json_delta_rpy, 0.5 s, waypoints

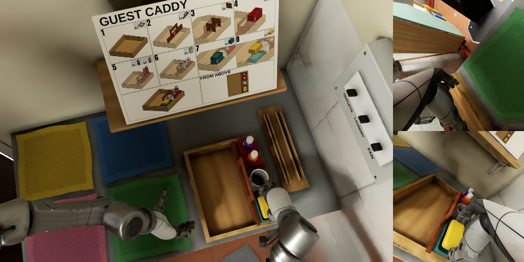R 601 -286 956, 1 -2 -100, 95 30 0, 66, tips 12 10 134, 25 91 135, 6 92 135, -11 85 132. L 552 -2 990, 69 -24 -68, 66 59 46, 104, tips 9 10 133, 25 -112 135, 6 -113 135, -11 -113 131. Base. Camera 415 -76 2083, 34 3 -94, 11 -99 1

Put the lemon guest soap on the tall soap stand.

{"right": {"position": {"x": 0.0, "y": -0.2, "z": -7.0}, "grip": 0.49, "thumb": {"thumb_x": -1.5, "thumb_y": 11.5, "thumb_z": -1.1}, "index": {"index_x": -0.3, "index_y": -6.1, "index_z": -0.4}, "middle": {"middle_x": 0.0, "middle_y": -4.4, "middle_z": -0.6}, "ring": {"ring_x": 0.0, "ring_y": 0.0, "ring_z": 0.1}}, "left": {"position": {"x": 0.2, "y": 0.0, "z": -0.2}, "middle": {"middle_x": 0.0, "middle_y": 0.1, "middle_z": 0.0}}}
